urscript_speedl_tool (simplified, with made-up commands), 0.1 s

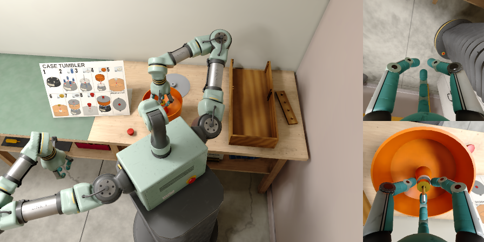R -112 1055 821, 0 100 0, -87 0 49, 36, tips 0 -26 147, 22 13 146, -23 13 146. L -528 1097 487, 0 100 0, 77 1 64, 20, tips 0 18 147, 15 -9 147, -15 -9 146. Base. Camera 1238, -1 83 56, 100 2 0

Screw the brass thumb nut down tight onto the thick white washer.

right: speedl(in_tool([-0.004, -0.002, 0.003, 0.01, 0.00, -0.03]), a=5)
right: rq_move(191)
right: set_thumb([0.000, 0.000, 0.000])
right: set_index([0.000, 0.000, 0.000])
right: set_middle([0.000, 0.000, 0.000])
left: speedl(in_tool([0.000, 0.000, 0.000, 0.00, 0.00, 0.00]), a=5)
left: rq_move(220)
left: set_thumb([0.000, 0.000, 0.000])
left: set_index([0.000, 0.000, 0.000])
left: set_middle([0.000, 0.000, 0.000])
set_base([0.000, 0.000, 0.00])
